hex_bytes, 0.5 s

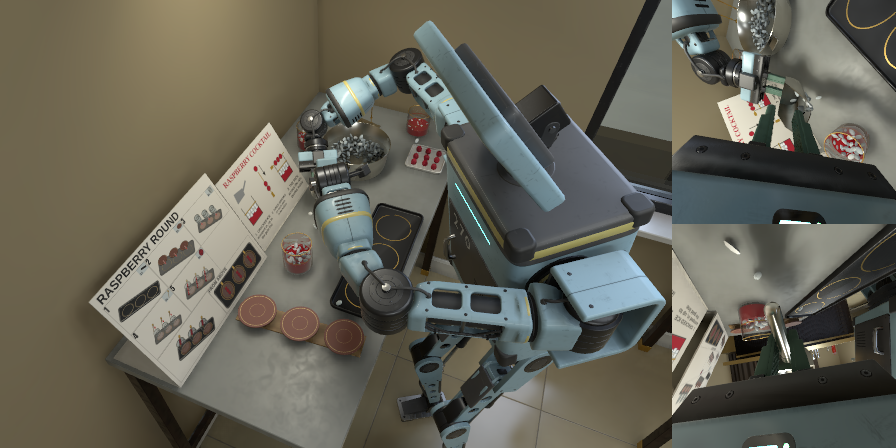R -31 992 1030, 11 54 -83, 99 0 13, 15. L -19 877 946, -9 71 70, 10 71 -70, 25. Base. Camera 1970, 1 74 68, 100 -1 0

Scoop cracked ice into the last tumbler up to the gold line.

800800800800800800FFF8037DD69A800800800C6C800800800
